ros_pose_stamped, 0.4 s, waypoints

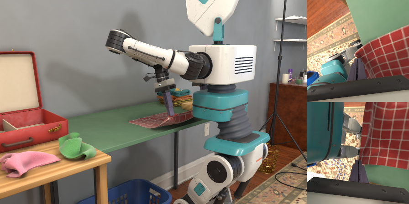R 212 -138 93, -27 8 -96, 96 -3 -27, 2. L 226 154 93, -28 -4 -96, 93 -27 -26, 2. Base. Camera -621 1139 421, 69 -70 -20, -71 -70 0
right_pose: {position: {x: 0.2118, y: -0.1379, z: 0.0933}, orientation: {x: -0.715, y: -0.685, z: 0.070, w: 0.121}}
right_gripper: {position: 0.0017}
left_pose: {position: {x: 0.2259, y: 0.1537, z: 0.0926}, orientation: {x: -0.788, y: -0.598, z: 0.124, w: 0.071}}
left_gripper: {position: 0.0020}
base: {forward: 0.0000, left: 0.0000, turn_left: 0.000}

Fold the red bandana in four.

right_pose: {position: {x: 0.2372, y: -0.1376, z: 0.1173}, orientation: {x: -0.717, y: -0.686, z: 0.060, w: 0.111}}
right_gripper: {position: 0.0000}
left_pose: {position: {x: 0.2485, y: 0.1534, z: 0.1128}, orientation: {x: -0.784, y: -0.608, z: 0.111, w: 0.062}}
left_gripper: {position: 0.0000}
